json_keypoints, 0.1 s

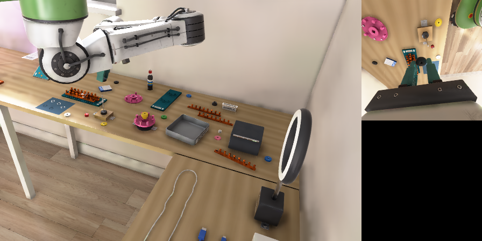R 628 280 184, -12 27 -96, -92 -40 0, 27. Base. Camera 7 -635 684, 66 51 -55, 64 -76 7
{"arm": {"points": [641.7, 247.3, 298.5, 649.1, 289.0, 183.8, 606.4, 270.3, 183.7]}, "base": [0.0, 0.0, 0.000]}

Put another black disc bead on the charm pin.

{"arm": {"points": [631.4, 241.8, 296.4, 624.3, 277.8, 181.7, 606.2, 268.5, 181.7]}}
